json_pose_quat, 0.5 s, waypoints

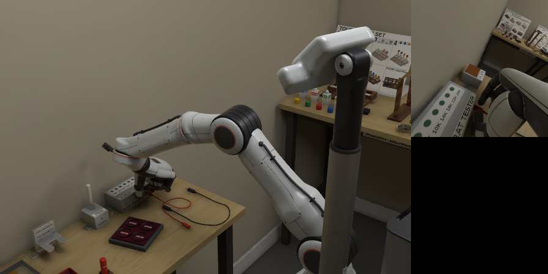R 766 32 27, 20 5 -98, 14 -99 -2, 5, tips 23 48 154, 25 84 156, 9 64 90, -14 61 80, -31 59 72. Camera -497 836 1006, 68 -57 -46, -66 -75 -3
{"arm": {"position": [0.766, 0.032, 0.027], "rotation": [0.016, -0.992, -0.070, -0.102], "gripper": 0.005, "thumb": [0.023, 0.048, 0.154], "index": [0.025, 0.084, 0.156], "middle": [0.009, 0.064, 0.090], "ring": [-0.014, 0.061, 0.080], "little": [-0.031, 0.059, 0.072]}}

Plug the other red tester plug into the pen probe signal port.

{"arm": {"position": [0.762, 0.031, 0.041], "rotation": [0.016, -0.992, -0.068, -0.104], "gripper": 0.011, "thumb": [0.024, 0.044, 0.155], "index": [0.025, 0.090, 0.156], "middle": [0.009, 0.062, 0.104], "ring": [-0.014, 0.057, 0.092], "little": [-0.030, 0.056, 0.081]}}
